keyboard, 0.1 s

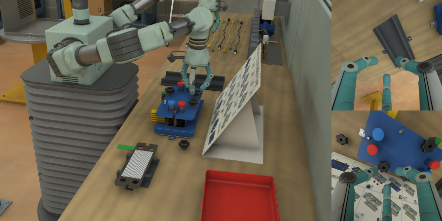R 107 541 1235, -2 100 3, 29 -3 96, 44, tips 0 -30 146, 26 15 147, -26 16 147. L 185 456 1661, 0 100 0, -22 0 -97, 44, tips 0 30 147, 26 -15 146, -26 -15 146. Base. Camera 692, 1 46 89, 100 -1 0

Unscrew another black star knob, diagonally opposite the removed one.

R> d4 f5 w18 e10 j1 x1
